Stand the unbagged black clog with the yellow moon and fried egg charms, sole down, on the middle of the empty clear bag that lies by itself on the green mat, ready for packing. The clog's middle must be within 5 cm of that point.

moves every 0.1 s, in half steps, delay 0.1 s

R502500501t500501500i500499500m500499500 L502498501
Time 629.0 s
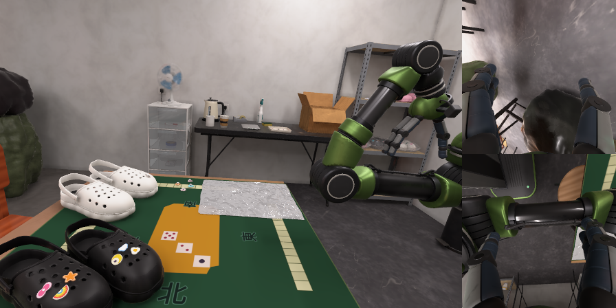C517 R624540409500600500400500497126t500425646i512574647m488574647e573563408 L509702294452588499588548503126t500575645i512426647m488426647e606630297

R503496493497502497500t500509500i500491500m500491500 L504500501
R503490482492504493500t500512500i500488500m500488500 L506504500
R500478455481510482500t500509500i500493500m500493500 L511510500501500498500
R494462425470516471500t500508502i500495501m500495501 L517518500500500496500
R483448399459522463500t500502500i500498500m500498500 L523524500500500494500
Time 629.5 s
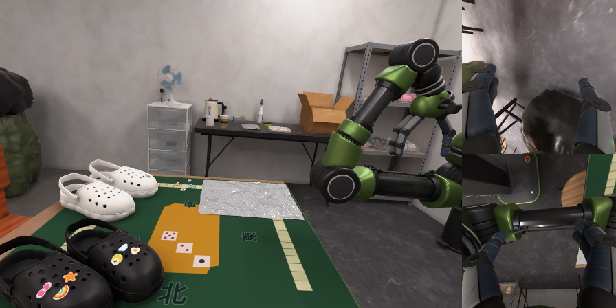C517 R624537404507600493400507501109t500437646i512563647m488563647e573563408 L511703294453588499588547503126t500575645i512426647m488426647e607631297

R468436381451528460500t500509501i500493501m500493501 L528530500500500494500
R450430374449534459500t500520501i500485502m500485502 L530530501500500494500
R433426374450538464500t500501500i500499500m500499500 L532530501500500494500
R415430380453540467500t500492498i500505498m500505498 L532528501500500494500
R402434386455542472500 L530528501500500494500
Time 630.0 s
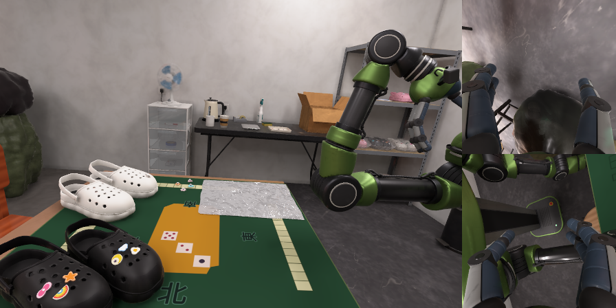C517 R614522377528585455409538515089t500448648i512554649m488554649e574567404 L517710295457590499590543503126t500575645i512426647m488426647e609633297

R389444393458544475500 L527526502500500494500
R380452400463546479500 L527526502500500494500
R369462411468548483500 L527526502500500494500
R362470419472548485500t500499500 L527524502500500494500
R354482427475550488500 L527522502
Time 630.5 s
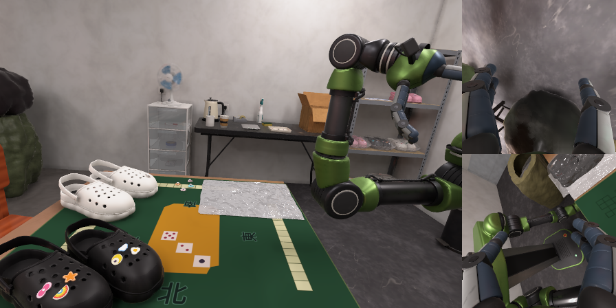C517 R588511354521564426425559529105t500439645i512561646m488561646e574571402 L523716295462592499592538503126t500575645i512426647m488426647e611635297

R352492435478550490500 L527522502500500496500
R348504444483550494500 L528522500500500496500
R345514452487550495500 L528522500500500494500
R343528462493550497500 L526522499500500494500
R345538469496552500500 L525520501
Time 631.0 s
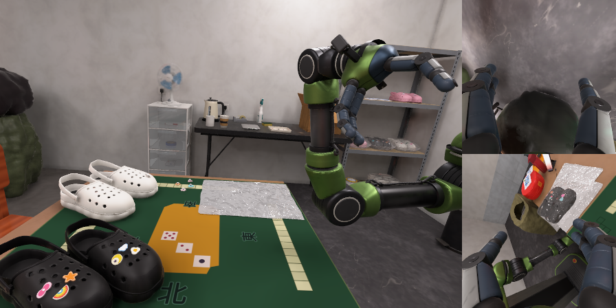C517 R553510341496552415443569545106t500438646i512561646m488561646e575574400 L529722295466594499594534503126t500575645i512426647m488426647e614637298

R346548478499550502500 L525520501500500496500
R349556485503550503500 L527520502500500496500
R352566495509548504500 L525520501500500494500
R356574503513548505500 L527520502500500494500
R359582510517548506500 L525518501
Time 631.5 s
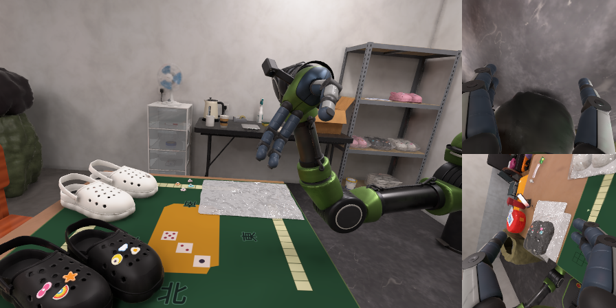C517 R515524337463554425465567566106t500438646i512561646m488561646e576578397 L535727295470595499595530503126t500575645i512426647m488426647e616638298

R365590517521546508500 L527518502500500496500
R372596526524546509500 L527518502500500494500
R378602533528544511500 L529520503
R386608542532542510500 L530520501502500494500
R392614547539540511500 L530520501501500496500
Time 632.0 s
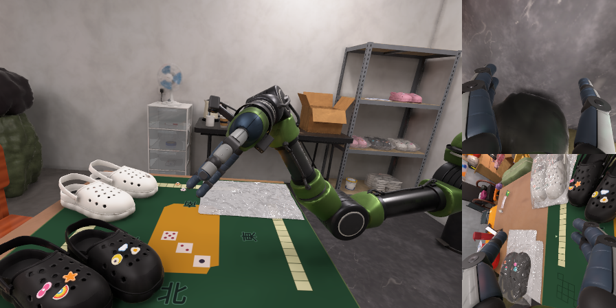C517 R485546344438563453487551585106t500438646i512561646m488561646e577582395 L541732295474597499596526503126t500575645i512426647m488426647e619640298

R400618554543538510500 L528520500500500494500
R408620561549534512500 L530520501500500494500
R419618567551530513500 L530520501500500494500
R431614568553526512500 L532520501500500496500
R447594559548522510500 L527516502500500496500
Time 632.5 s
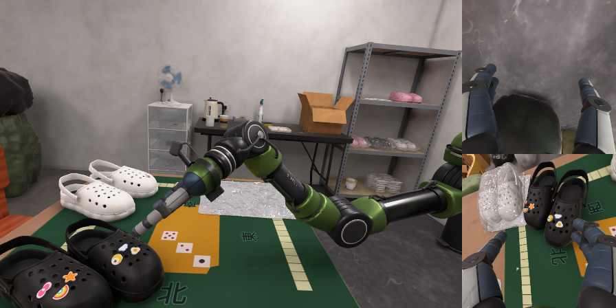C517 R464572359426567493507517598106t500438646i512561646m488561646e578586393 L547737295478598500598522503126t500575645i512426647m488426647e621642298

R466566543538516508500 L520510503
R483536528524508505500 L510504502
L506502500
R500504506
hold
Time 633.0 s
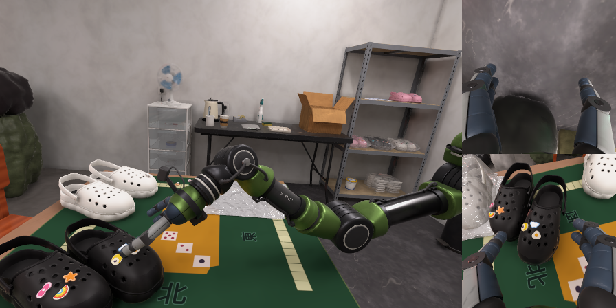C517 R460581365424564510513500599106t500438646i512561646m488561646e579587392 L550739296479598499598521503126t500575645i512426647m488426647e622642298

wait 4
R504496501 L502496501
hold
L502496501
hold
hold
R502500501
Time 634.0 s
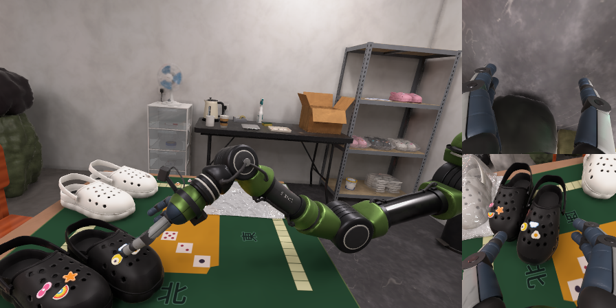C517 R460581365424564510514500599106t500438646i512561646m488561646e579588392 L550739296479598499598521503126t500575645i512426647m488426647e622643298

R494506504500504500500
R485518507500508500500
R472536511500516500500
R461550513499524502500
R456558513499520502500
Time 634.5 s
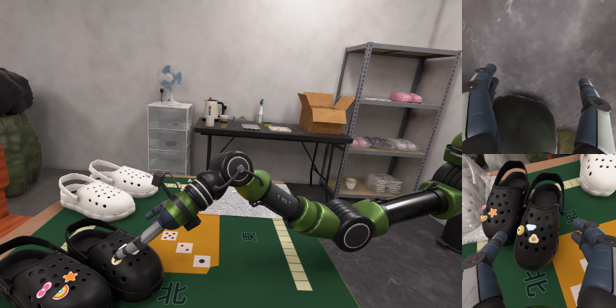C517 R455587367426565517522500598106t500438646i512561646m488561646e578586391 L550739296479598499598521503126t500575645i512426647m488426647e622643298

R458558514501512503500
R468550511
R475538510
R485526507
R492516505
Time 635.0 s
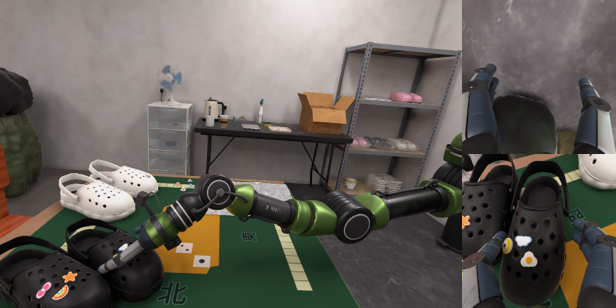C517 R448597369426564521527500596105t500439646i512561646m488561646e577580391 L550738296479598499598521503126t500575645i512426647m488426647e622643298

hold
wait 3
Rt500499500
Ri500496500m500496500
Rt500501500i500494500m500494500
Rt500501500i500494500m500494500
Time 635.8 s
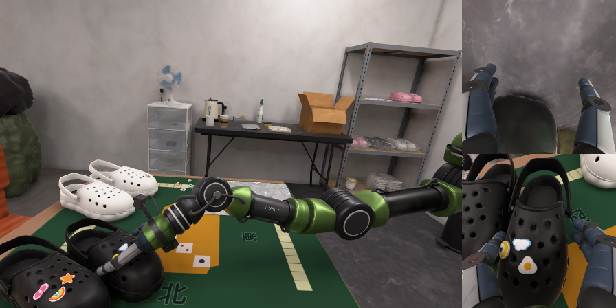C517 R447599369426564521527500596105t500438645i512560646m488560646e577578391 L550739296479598499598521503126t500575645i512426647m488426647e622643298

Rt500501500i500494500m500494500
Rt500500501i500494500m500494500
Rt500499500i500494500m500494500
Rt500500501i500494500m500494500
Rt500500499i500494500m500499500
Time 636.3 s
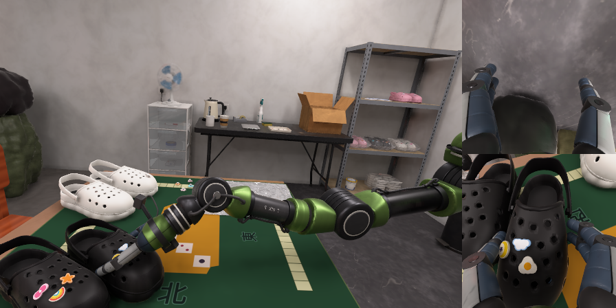C517 R447599369426564521527500596095t500438646i512550646m488551646e577578391 L550739296479598499598521503126t500575645i512426647m488426647e622643298

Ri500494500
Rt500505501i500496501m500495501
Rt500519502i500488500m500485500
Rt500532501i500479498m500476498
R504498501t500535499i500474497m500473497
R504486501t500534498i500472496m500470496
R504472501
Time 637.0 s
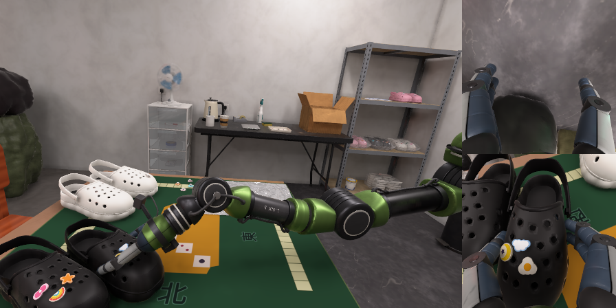C517 R446599369426564521527500596088t500443646i512546646m488549646e577578391 L550739296479598499598521503126t500575645i512426647m488426647e622643298

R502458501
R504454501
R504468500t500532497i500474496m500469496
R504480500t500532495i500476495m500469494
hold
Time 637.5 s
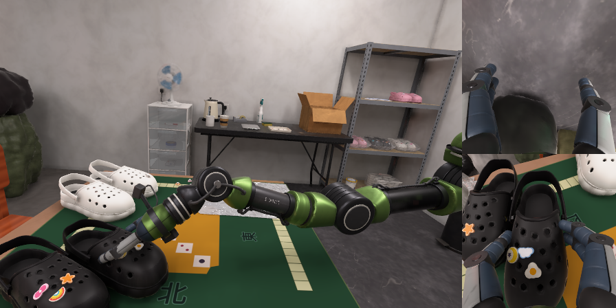C517 R446592369426564521527500596075t500449646i512538646m488544646e576573391 L550739296479598499598521503126t500575645i512426647m488426647e622643298

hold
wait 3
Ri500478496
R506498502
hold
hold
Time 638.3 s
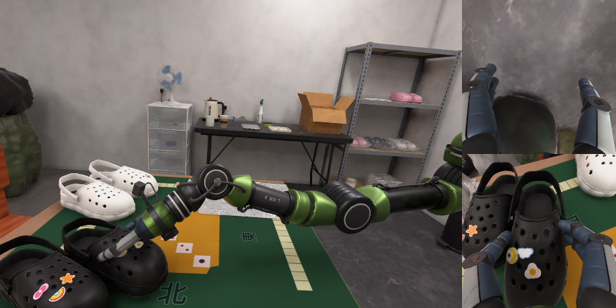C517 R446592369426564521527500596076t500448645i512537646m488544646e576574391 L550739296479598499598521503126t500575645i512426647m488426647e622643298

hold
hold
R504490501e500484500 L502490501e492488499
R504476501e500472500 L502478501e492476499
R506458502e500456500 L502462501e492458499
R506444500e500444500 L502448501500500500500e494448500
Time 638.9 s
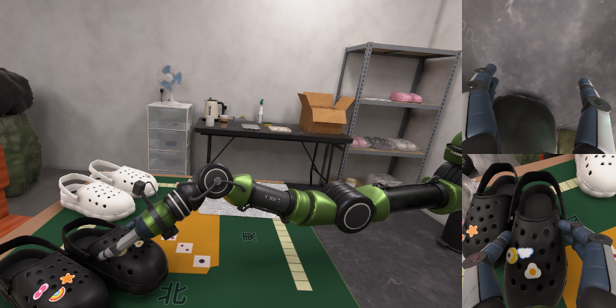C517 R446590369426564521527500596076t500448645i512537646m488544646e576573391 L550737296480598499598520503126t500575645i512426647m488426647e622641298

R506434500e498432499 L502434501e498446499
R504432500e498428499 L500430500e500446500
R504434501e497432501 L502434501e500446500
R504440501e497436501 L500440500e496444500
R506446502e499440502 L502448501e494444500
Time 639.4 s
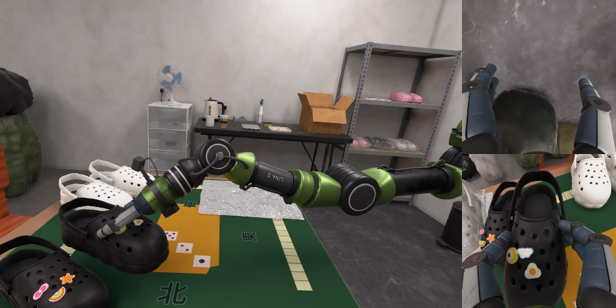C517 R447577369426564521527500596076t500448645i512537646m488544646e576560391 L550724296480598500598520503126t500575645i512426647m488426647e623630298

R506446502e500442500 L500446500e492444499
R506448502e500442500 L502448501e494444500
R504446501e500440500 L500446500e492444499
R504454500e500446500 L503456499e487442499
R504468500e500458500 L502468501e485448499
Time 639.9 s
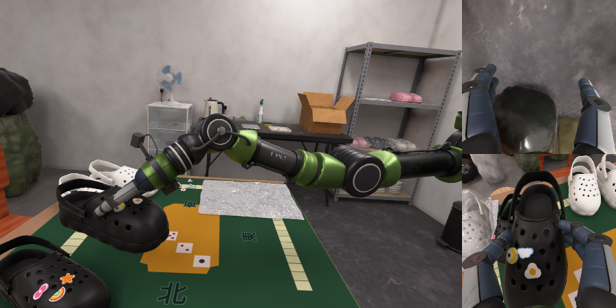C517 R446565370426564521527500596076t500448645i512537646m488544646e576548391 L550712296480598499598520503126t500575645i512426647m488426647e623619298

R506484500 Le487468499
L502494501
hold
R504494501
hold
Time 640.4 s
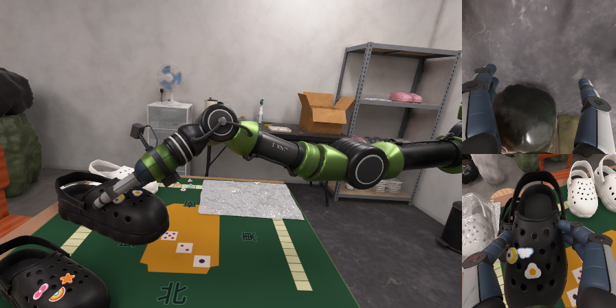C517 R447562369426564521527500596076t500448645i512537646m488544646e576545391 L550709296480598499598520503126t500575645i512426647m488426647e622612298

hold
R514500514
R525504529
R546512558
R567514583
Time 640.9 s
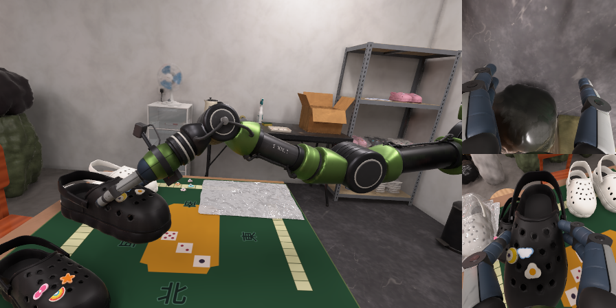C517 R448562371426564521527500596076t500448645i512537646m488544646e577549392 L550709296480598500598520503126t500575645i512426647m488426647e622612298

R586518606
R595518620
R600520626
R601520628
R602520627
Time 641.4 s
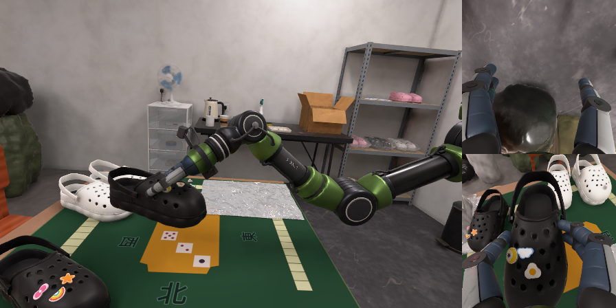C517 R466566393426563521527500596076t500448645i512537646m488544646e585577404 L550709296480598500598520503126t500575645i512426647m488426647e622612298

R601518628
R599518628
R599520628
R600520626
R600522626
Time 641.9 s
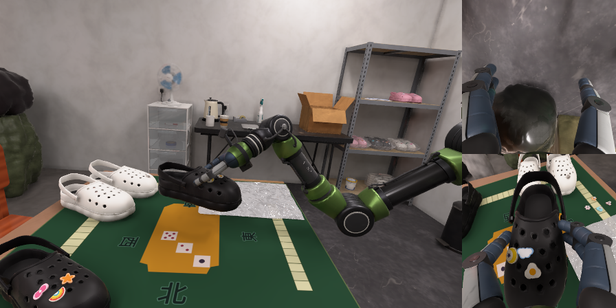C517 R488571422426563521527500596076t500448645i512537646m488544646e598594419 L550709296480598500598520503126t500575645i512426647m488426647e622612298

R600524626
R599526628
R600530626
R598534625
R595542620
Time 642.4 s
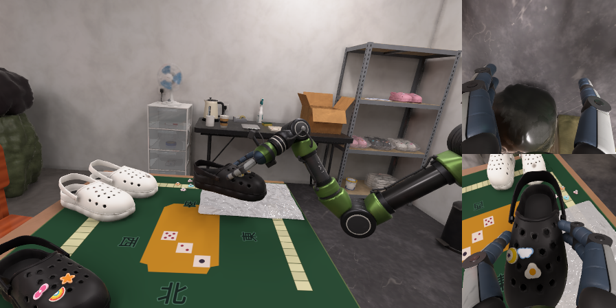C517 R510577449426564521527500596076t500448645i512537646m488544646e612604432 L550709296480598499598520503126t500575645i512426647m488426647e622612298

R588550611
R570558587
R546558558
R525552529
R513540511
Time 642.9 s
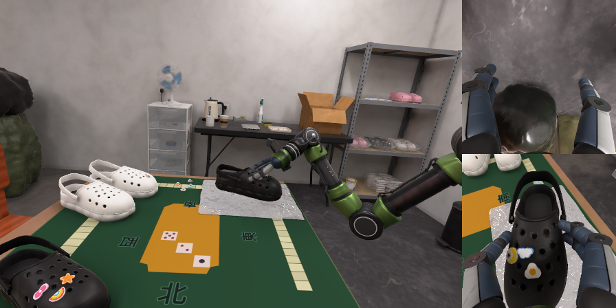C517 R528589472426564521527500596076t500448645i512537646m488544646e626611440 L550708296480598499598520503126t500575645i512426647m488426647e622612298

R506524502
R504512501
R503504499
hold
hold
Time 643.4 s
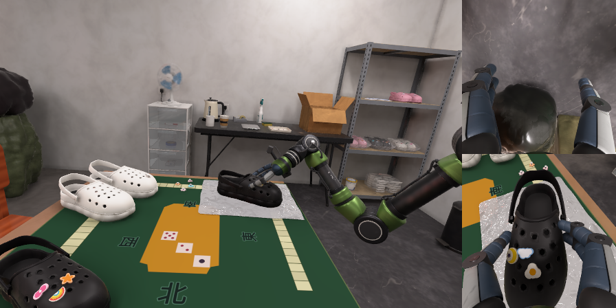C517 R529595473426564521527500596076t500448645i512537646m488544646e629613438 L550709296480598499598520503126t500575645i512426647m488426647e622612298

Rt500519499i500488498m500482498
R501500498498500499500t500502500i500499500m500498500
Rt500499500i500501500m500501500
Rt500498500i500503500m500502500
Rt500497500i500503500m500503500
R502498501t500494500i500510500m500508500
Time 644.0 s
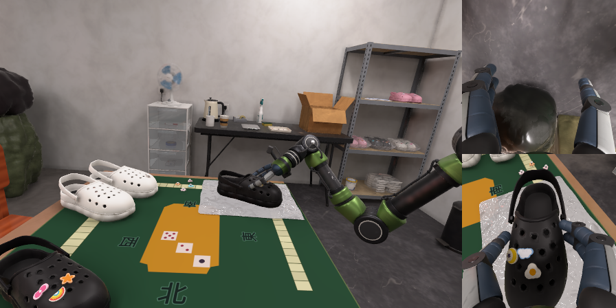C517 R529595473426564521527500596082t500444645i512540646m488547646e629613438 L550709296480598499598520503126t500575645i512426647m488426647e622612298

R502498501t500486500i500524500m500517500
Rt500481500i500529500m500522500
Rt500487500i500520501m500519500
Ri500512500
Ri500506499
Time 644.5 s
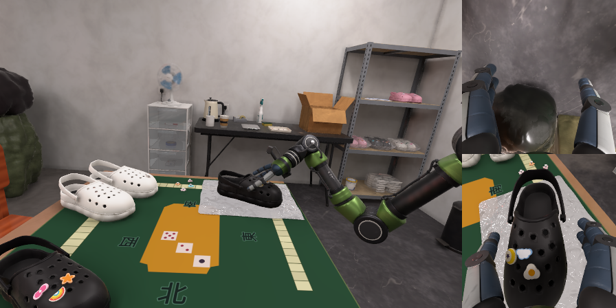C517 R529595473426564521527500596126t500425645i512570647m488572647e629613438 L550709296480598499598520503126t500575645i512426647m488426647e622612298

Ri500503499
R503490499
R503474499
R508446497
R515410495
R526384493
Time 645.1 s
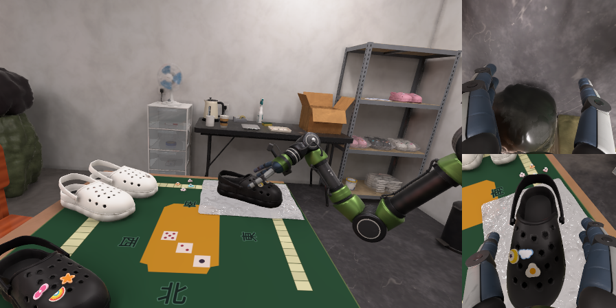C517 R529591473426564521527500596126t500425645i512574646m488574647e628612439 L550709296480598499598520503126t500575645i512426647m488426647e622612298

R536372490
R538384489
R534412489
R524444494
R512472496
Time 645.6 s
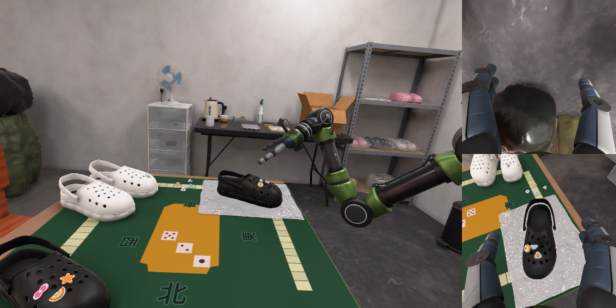C517 R536567471426564521527500596126t500425645i512574646m488574647e619603448 L550709296480598499598520503126t500575645i512426647m488426647e622612298

R505488498
hold
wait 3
R500498496
hold
hold
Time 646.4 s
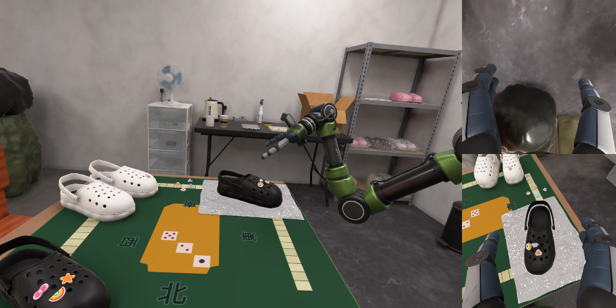C517 R537564471426564521527500596126t500425645i512574646m488574647e618602449 L550709296480598499598520503126t500575645i512426647m488426647e622612298

hold
hold
Rt500510505i500493503m500492503
Rt500543511i500474509m500478508
Rt500574506i500453510m500455510
Rt500594485i500444505m500444506
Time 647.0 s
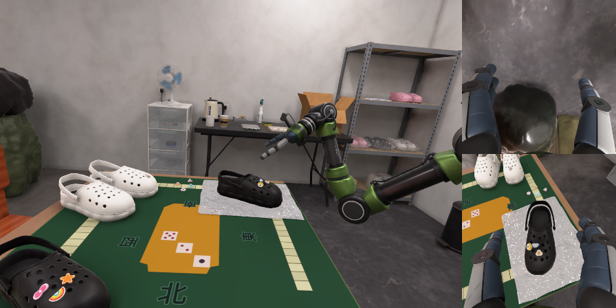C517 R537564471426564521527500596111t500438651i512566650m488566650e618602449 L550709296480598499598520503126t500575645i512426647m488426647e622612298

Rt500574476i500462502m500459502
Rt500542479m500478499
Ri500490499
Rt500506496i500487496m500488496
Rt500501498i500483486m500479485
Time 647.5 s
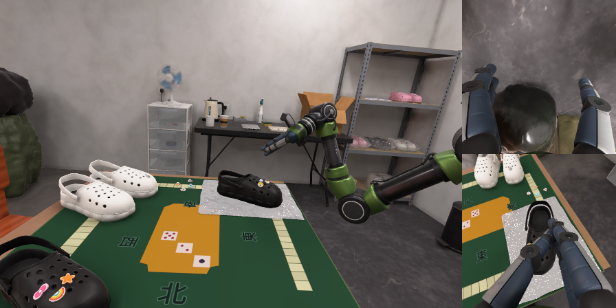C517 R537564471426564521527500596000t500520644i512523657m488523657e618602449 L550709296480598499598520503126t500575645i512426647m488426647e622612298

Rt500490500i500485468m500485467
Rt500483501i500492457m500489457
Rt500483502i500494463m500497466
Rt500481507m500502477
Rt500481510i500499487m500501488
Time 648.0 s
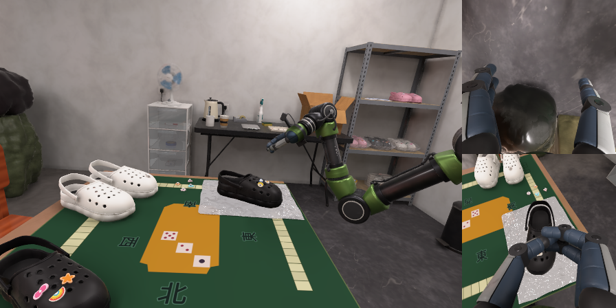C517 R537564471426564521527500596000t500523632i512513625m488512625e618602449 L550709296480598499598520503126t500575645i512426647m488426647e622612298

Rt500480512i500500491m500500490
Rt500479512i500499492
Rt500482510m500499492
Rt500481512i500499493m500499493
Rt500479514i500499494m500499494
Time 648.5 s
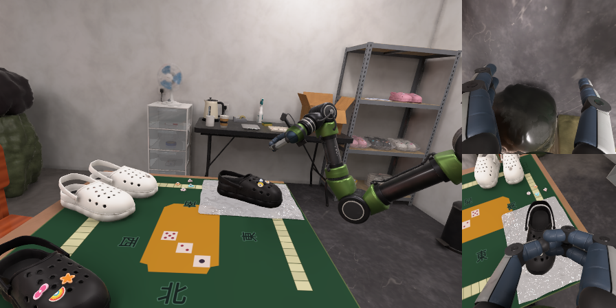C517 R537564471426564521527500596000t500524624i512514618m488513618e618602449 L550709296480598499598520503126t500575645i512426647m488426647e622612298

Rt500478515
Rt500478516
Rt500478517i500500495
Rt500478517i500500495m500500495
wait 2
Rt500478515i500501497m500501497
Rt500463524i500510512m500510512
Rt500439529i500533528m500533528
Rt500417524i500557528m500557528
Rt500409515i500564519m500564519
Ri500541502m500542502
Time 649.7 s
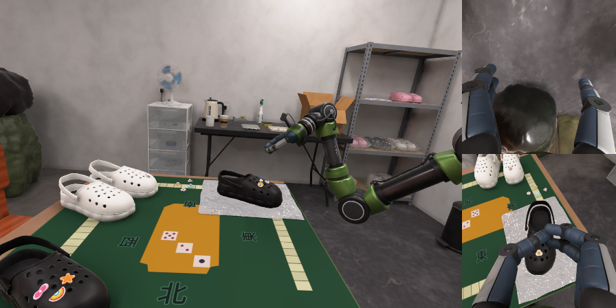C517 R537564471426564521527500596032t500484650i512533645m488532645e618602449 L550709296480598499598520503126t500575645i512426647m488426647e622612298

Rt500474493i500516497m500517497
hold
Rm500502499
R504504500t500499500
R508516501501502498500i500499500m500499500
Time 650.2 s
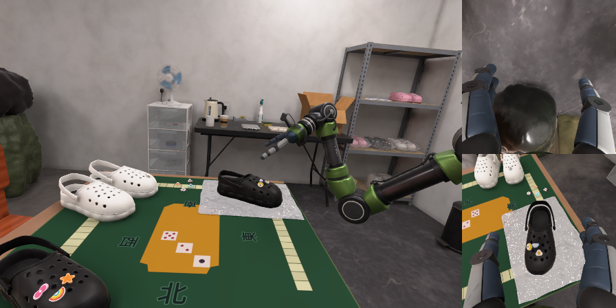C517 R537564471426564521527500596126t500424646i512575647m488575646e618602449 L550709296480598499598520503126t500575645i512426647m488426647e622612298

R515538506498508493500t500501500
R520562510497520486500
R521576512494526483500
R520582514494526483500
R516576515494520487500
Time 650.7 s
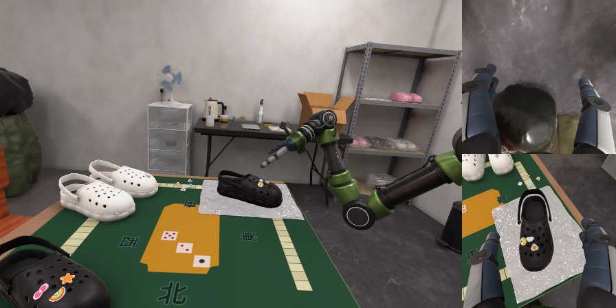C517 R540576473434571527538500592126t500425646i512574647m488574646e623608444 L550709296480598499598520503126t500575645i512426647m488426647e622612298

R512562513
R508544512
R505526508
R503514503
hold
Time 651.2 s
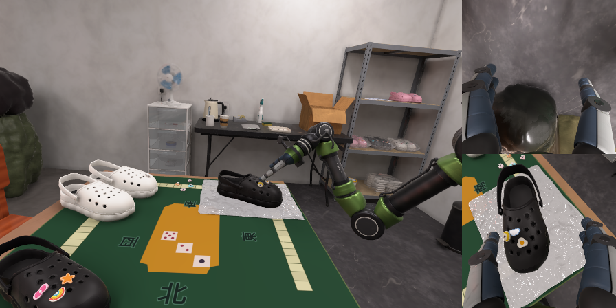C517 R542587476440574530544500590126t500425646i512574647m488574647e628612441 L550709296480598499598520503126t500575645i512426647m488426647e622612298

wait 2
R503498499
R503500499
R502502501
R502502501
R504502501
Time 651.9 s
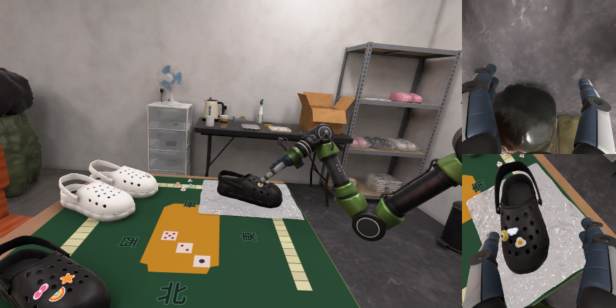C517 R543588476440574530544500590126t500425646i512574647m488574647e629612440 L550709296480598499598520503126t500575645i512426647m488426647e622612298

R504502501
R502502501
R502502501
hold
R502500501
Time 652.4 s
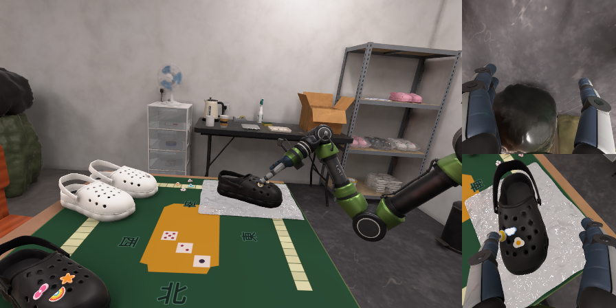C517 R543589476439574530544500590126t500425646i512574647m488574647e629612440 L550709296480598499598520503126t500575645i512426647m488426647e622612298

R502500501
R502502501
hold
R502502501
hold
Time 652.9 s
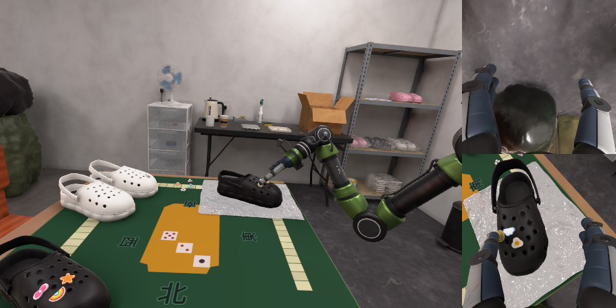C517 R543590477439574530544500590126t500425646i512574647m488574647e630613440 L550709296480598499598520503126t500575645i512426647m488426647e622612298

hold
R502500501
hold
R504500501
hold
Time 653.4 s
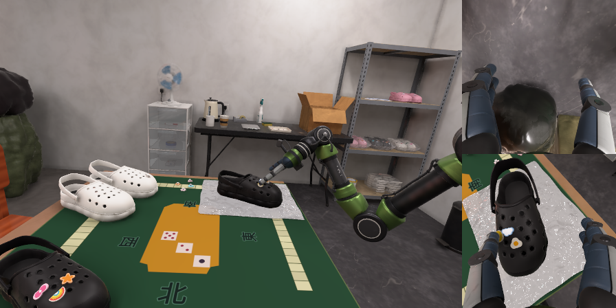C517 R543590477439574530544500590126t500425646i512574647m488574647e630613440 L550709296480598499598520503126t500575645i512426647m488426647e622612298

R502502501
hold
R502502501501500498500t500501500
hold
hold
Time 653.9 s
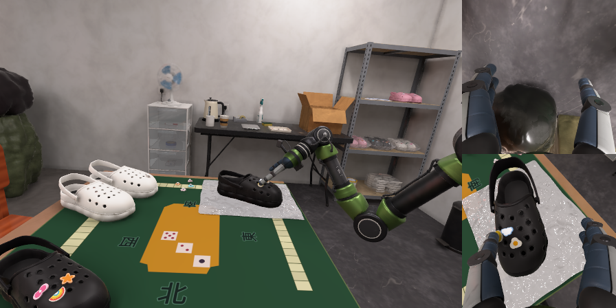C517 R543591477440574529544500590126t500424645i512574647m488574647e630613440 L550709296480598499598520503126t500575645i512426647m488426647e622612298

R501498498500500500500
hold
Rt500502501
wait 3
R503500499
R503502497
hold
